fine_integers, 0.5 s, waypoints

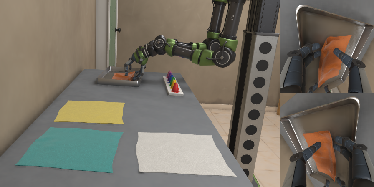R 583 -98 42, 42 0 -91, -91 4 -42, 33, tips 0 -25 146, 12 27 147, -12 23 147. L 582 93 43, 42 0 -91, 91 6 42, 33, tips 0 25 145, 12 -27 146, -12 -23 147. Base. Camera 404 1646 397, 7 -96 -28, -99 -9 5
58320,-9810,4200,-19349,20190,-4257,3270,0,-2456,14595,1152,2728,14661,-1151,2321,14693,58191,9314,4302,19197,20352,4209,3279,0,2491,14538,1152,-2670,14642,-1152,-2324,14668,0,0,0

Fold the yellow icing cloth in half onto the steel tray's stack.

57176,-9805,10503,-19347,20181,-4273,4394,0,-3146,14594,1152,2925,14659,-1152,3010,14693,57037,9294,10572,19154,20309,4276,4372,0,3026,14538,1151,-3024,14640,-1151,-3013,14668,-3,16,0
